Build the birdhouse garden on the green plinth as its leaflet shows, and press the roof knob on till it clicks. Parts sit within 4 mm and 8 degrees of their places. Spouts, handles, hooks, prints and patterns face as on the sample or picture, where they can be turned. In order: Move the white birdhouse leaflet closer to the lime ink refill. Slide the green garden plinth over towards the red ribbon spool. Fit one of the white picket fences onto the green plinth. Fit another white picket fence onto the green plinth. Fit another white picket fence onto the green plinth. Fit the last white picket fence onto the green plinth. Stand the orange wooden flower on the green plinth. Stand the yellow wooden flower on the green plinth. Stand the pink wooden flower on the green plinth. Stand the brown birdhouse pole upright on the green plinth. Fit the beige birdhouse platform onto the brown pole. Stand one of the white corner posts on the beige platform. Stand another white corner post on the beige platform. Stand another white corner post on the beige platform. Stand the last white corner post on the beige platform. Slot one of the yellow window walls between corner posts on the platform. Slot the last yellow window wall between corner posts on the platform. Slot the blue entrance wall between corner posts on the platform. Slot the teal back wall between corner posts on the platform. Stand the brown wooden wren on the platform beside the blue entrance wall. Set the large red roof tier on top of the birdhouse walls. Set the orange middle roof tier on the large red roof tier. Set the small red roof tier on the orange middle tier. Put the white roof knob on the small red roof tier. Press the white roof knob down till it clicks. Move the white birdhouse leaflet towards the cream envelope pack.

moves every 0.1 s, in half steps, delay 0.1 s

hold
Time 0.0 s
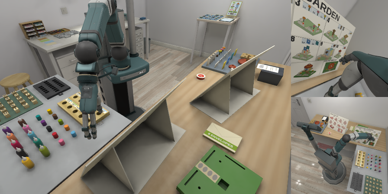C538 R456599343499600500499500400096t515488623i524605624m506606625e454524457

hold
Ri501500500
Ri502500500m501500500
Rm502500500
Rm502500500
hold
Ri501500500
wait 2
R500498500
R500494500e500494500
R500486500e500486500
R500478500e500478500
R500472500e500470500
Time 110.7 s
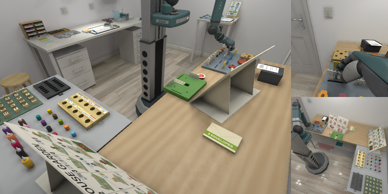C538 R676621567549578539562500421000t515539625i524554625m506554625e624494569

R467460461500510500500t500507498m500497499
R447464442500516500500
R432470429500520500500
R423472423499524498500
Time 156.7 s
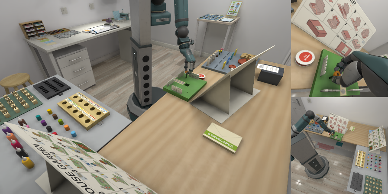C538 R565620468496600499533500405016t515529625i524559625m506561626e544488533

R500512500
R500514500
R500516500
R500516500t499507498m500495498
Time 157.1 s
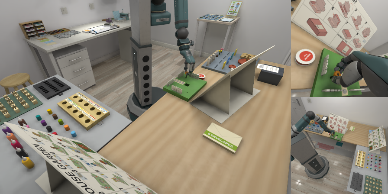C538 R565622468496600499532500405016t515529625i524559625m506561625e544490532

R500510500
R500504500t499506498i499498499
Rt499504499m500496498
Rt500503499
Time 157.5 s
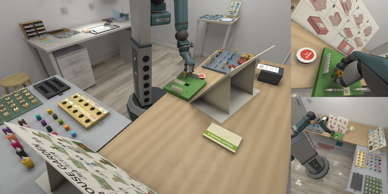C538 R565624468496600499532500405012t515532624i523557624m506560625e545492531

Rt500504499m500496498
Rt500505499i500499500
Rt500504499
Rt500504499
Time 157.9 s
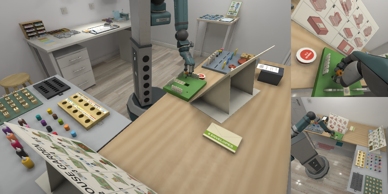C538 R566624468496600499532500405010t515533624i523556624m507559625e545491531

Rt500503499m500497499
Rt500501500m500499500
Rt500499500i500501500m500501500
Rt500497500i500504500m500503500
Rt500495500i500506500m500505500
Rt500488500i500513501m500513500
Rt500492500i500512501m500511500
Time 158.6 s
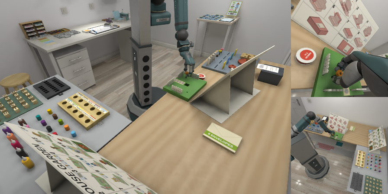C538 R566624468496600499532500405022t515527624i523563625m507565625e545491531

Rm500507500
hold
hold
Rt500500501
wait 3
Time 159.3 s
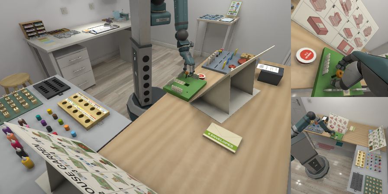C538 R565624468496600499532500405035t515522625i523571625m507572625e545491531

hold
R500486500
R498472499
R496468499
R497474500
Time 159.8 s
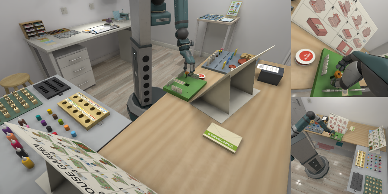C538 R565620468496600499532500405035t515522625i523571625m507572625e544488533

R498484499
R500494500
hold
hold
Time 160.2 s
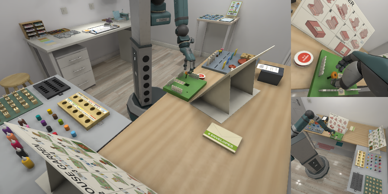C538 R565617468496600499532500405035t515522625i523571625m507572625e544486534

Rt500506500i500495500m500496501
hold
Rt500506500i500495500m500495500
Rt500506500i500495500m500494500
Rt500505500i500495500m500494500
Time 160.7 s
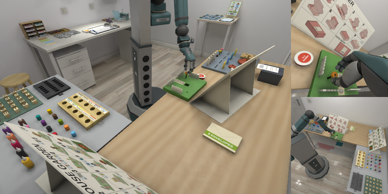C538 R565617468496600499532500405024t515528625i523566625m507568626e544486534

Rt500505500i500495500m500494500
Rt500505500i500495500m500494500
Rt500505500i500495500m500494500
Rt500505500i500495500m500494500
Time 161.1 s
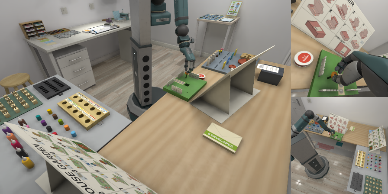C538 R565617468496600499532500405011t515534625i523560626m507560626e544486534

Rt500506500i500494500m500494500
Rt500506500i500494500m500494500
Rt500506500i500494500m500495500
Rt500510496i499494498m499494497
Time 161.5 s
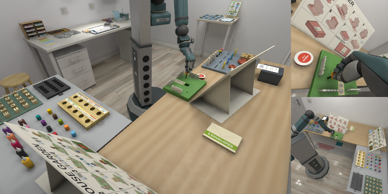C538 R565617468496600499532500405000t516540625i524554626m507553626e544486534

Rt502522490i497488495m498489494
Rt502521491
Rt502517493i498491496m500491496
Rt501508497i499495498m501496498
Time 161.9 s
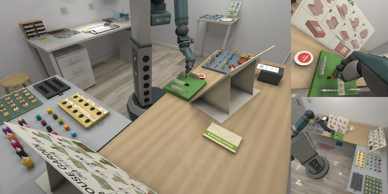C538 R565617468496600499532500405000t515545623i523551625m505549624e544486534

Rt500501499i501499499m501500500
Ri500499500
Rt500502499
Rm499499500
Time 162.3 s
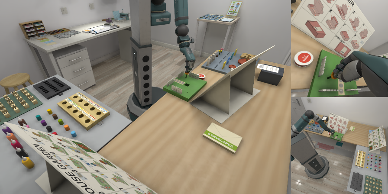C538 R565617468496600499532500405000t515543624i524552626m506551625e544486534

R500502500
R499508502
R499516502
R499522502
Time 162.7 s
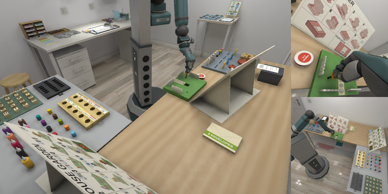C538 R565618468496600498532500405000t515543624i524552626m505550625e544487533

R499528502t501516494i498492497m500493496
R499528502t503529486i496485493m499486492
R498534503t505535480i494482490m499483489
R496534505t504532481i493484491
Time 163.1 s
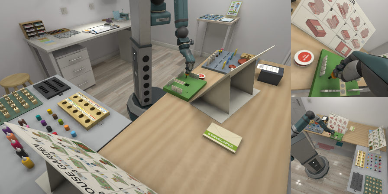C538 R565620467496600497532498405000t516548622i526548624m506548624e544489532

R497532508t503525486i494490495m498488492
R495522509t504529482i494488494m498485490
R495512509
R495504506m498485491
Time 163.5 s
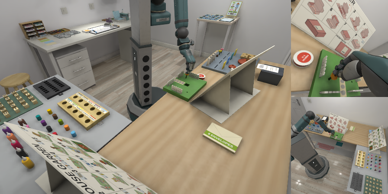C538 R565620467496600497532499405000t516550622i525546623m506549624e544489533

R496498505t504528483
R496496502t504526485i495488494
Rt503525486i495488494m498486492
Rt503523487i495488494m498487492
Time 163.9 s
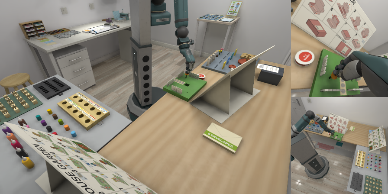C538 R565619468496600499532500405000t516550622i524548624m506549624e544488533

Ri496488494m498487493
Rt502516492i496492496m499490495
Rt500508495i497498499m498495497
Rt499502498i499500500m498498499
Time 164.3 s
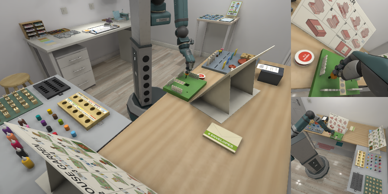C538 R565619468496600499532500405000t517550622i525548624m508549624e544488533

Rt498498500i500501501m498500501
R502496504t499496500i501502501m499501501
R511484511500498500500t498489501i501508502m500508502
R527472524500494500500t498478501i502518502m499516502
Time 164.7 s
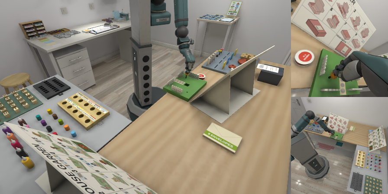C538 R565619468496600499532500405000t515548621i525549625m505549625e544487534

R547472544500490500500t498472502i503521502m499519502
R564476560500486500500t499479501i500517500m500518501
R573482572501482498500m501511500
R577484580501480498500t501496501i498504499
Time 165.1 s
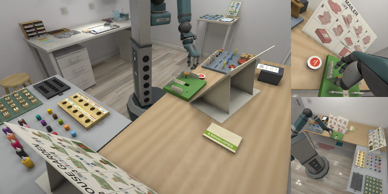C538 R576613478496600498541500409033t513522623i527571627m504570627e550480540

R579484584501480498500t501499501i498501499
R580484583501478498500m501500499
R582486584501478498500t501501500
R582488584501476498500t501501500
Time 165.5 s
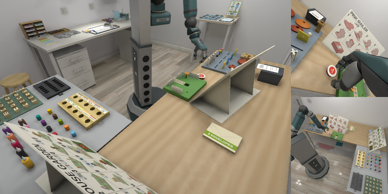C538 R592610495497600498554500416038t514520624i525573626m506573626e558475549

R583490582501476498500i499499500m501499500
R584494584501476498500
R583500585501476498500
R582502587501476498500
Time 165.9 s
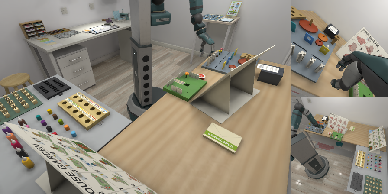C538 R608608512498600498568500427036t515521624i524572626m507572626e567473557

R579504587503476500500
R579508587503476500500
R582512587501476498500
R582516587501476498500
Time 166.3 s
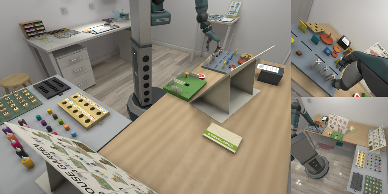C538 R625609530499600499580500440036t515521624i524572626m507572626e576475566

R580518586501478498500
R579518584501478498500
R579520584501478498500
R576522582501480498500
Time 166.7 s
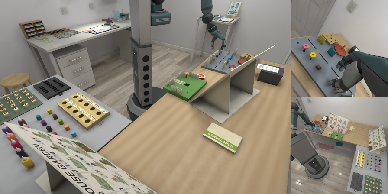C538 R641613547500600499589500454036t515521624i524572626m507572626e586480574

R566524575501482498500
R552524563501486498500
R532522543501492498500
R517520524501496498500
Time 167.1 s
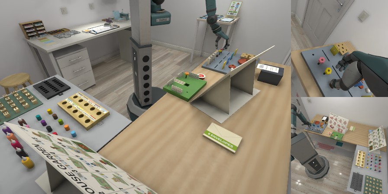C538 R654618561500600500594500465036t515521624i524572626m507572626e592485580

R509514512500498500500
R505506507
R500502503
hold
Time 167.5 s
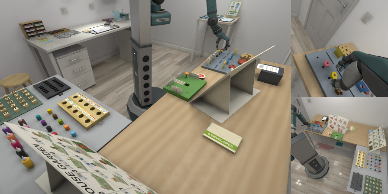C538 R655621563500600500594500467036t515521624i524572626m507572626e594487580

hold
R500500500500500500500
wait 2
R500512500
R500522500
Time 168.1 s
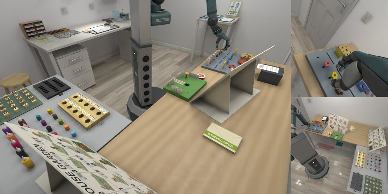C538 R655622563500600500594500467036t515521624i524572626m507572626e594488580

R500516500
hold
R500500500
hold
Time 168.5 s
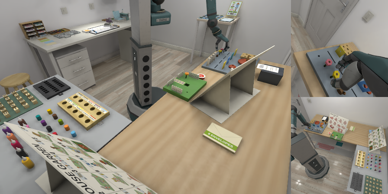C538 R655624563500600500594500467036t515521624i524572626m507572626e595489580

hold
hold
Rt500503501i500493500m500494500
hold
Rt500504500i500493499m500494499
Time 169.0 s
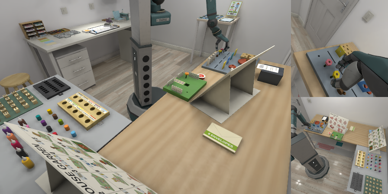C538 R655624563500600500594500467032t515522624i524569626m507569626e595490580

Rt500505500i500493500m500494500
Rt500505500i500494500m500494500
Rt500505500i500495500
Rt500505500i500493500m500494500
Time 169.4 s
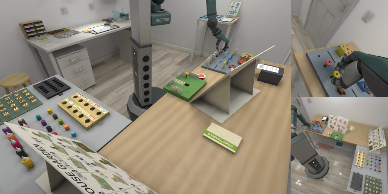C538 R655624563500600500594500467019t515527625i524561626m507562626e595489580

Rt500501499i500498499m500499499
Rt501505499i499497499m499497499
Rt501510497i499497498m499497498
hold
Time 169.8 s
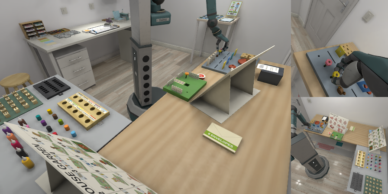C538 R655624563500600500594500467017t515527625i524559626m506560625e595490580

Ri499495499m500496499
Rm500496498
Ri499494498
hold
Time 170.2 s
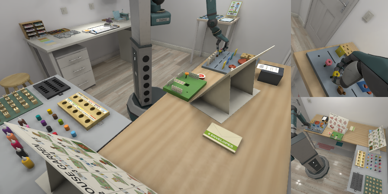C538 R655624563500600500594500467016t515529624i524559626m506560625e595490580

hold
R500480500
R498462499
R495450493500502500500
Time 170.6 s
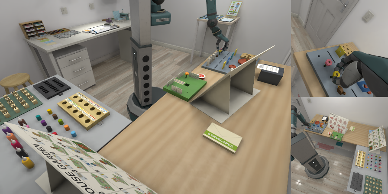C538 R655621563500600500594500467016t515529624i524558625m506560625e593486580

R488450483500504500500
R475452457500510500500
R458456434500516500500
R446458420500520500500
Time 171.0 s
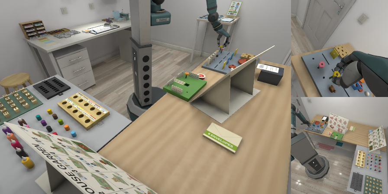C538 R651611557501600500592500462016t515529624i524558625m506560625e586478578

R441462413500522500500
R436468410502524501500
R433474407500524503500
R431482406499524502500
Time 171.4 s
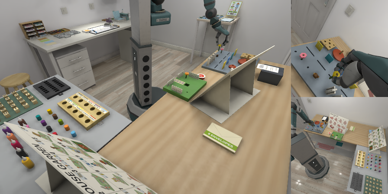C538 R639603540501600501585500447016t515529624i524558625m506560625e577472571

R433490404498524499500
R433498404500524500500
R431502403499524502500
R431504400499524502500
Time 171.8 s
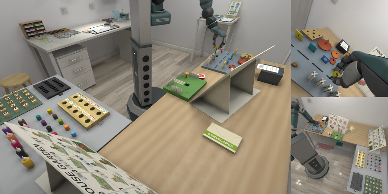C538 R625602520501600501574500433016t515529624i524558625m506560625e569471563

R431506403500524500500
R430508405500524500500
R430508405499522502500
R430508405499522502500
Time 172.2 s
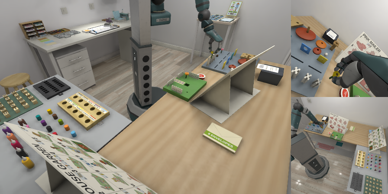C538 R611603500500600501561500421016t515529624i524558625m506560625e563474553

R430508405500522500500
R431510406498522499500
R430510407497520500500
R427510408499520502500
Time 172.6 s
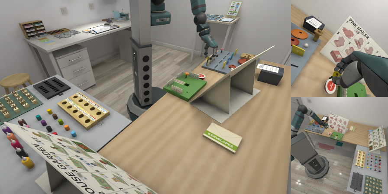C538 R598605481501600500548500412016t515529624i524558625m506560625e556479544

R427510408500520500500
R430512407500518500500
R430514407499516502500
R430514407497516500500
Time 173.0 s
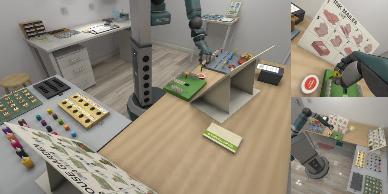C538 R583608461500600501535501406016t515529624i524558625m506560625e549486536

R430514407497516500500
R431516410498516499500
R432516411500514500500
R438518421500512500500
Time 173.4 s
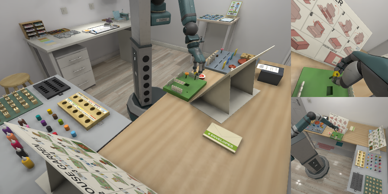C538 R569611442500600500524500403016t515529624i524558625m506560625e542497528

R446520435497510500500
R462520458497508500500
R479518478
R489514491
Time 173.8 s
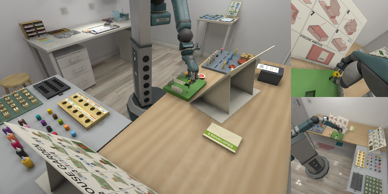C538 R560615430500600500517500402016t515529624i524558625m506560625e539506524

R494508495
hold
hold
hold
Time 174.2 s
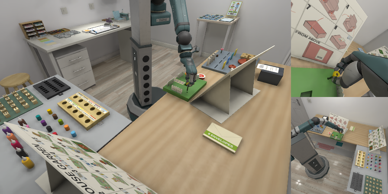C538 R559617429500600500517500401016t515529624i524558625m506560625e538507523

hold
Rm500497499
hold
hold
R501506498502504497500
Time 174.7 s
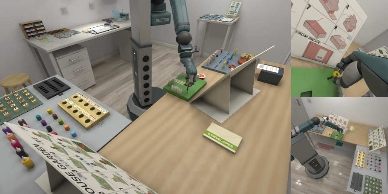C538 R559617429500600500517500402016t515529624i524558625m506560625e538507523

R501510498504508495500
R501512498
R500508500501502498500
R500508500
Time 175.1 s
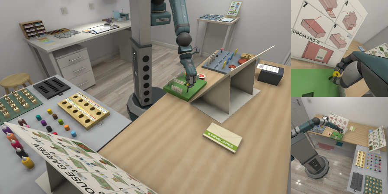C538 R559619429502600502514501401016t515529624i524558625m506560625e538509523

R500508500
R500510500
R499510502
R499510502
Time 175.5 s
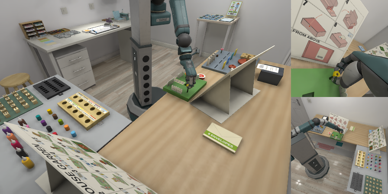C538 R559620429502600502514501401015t515529624i524558625m506560625e538511523

hold
hold
hold
hold
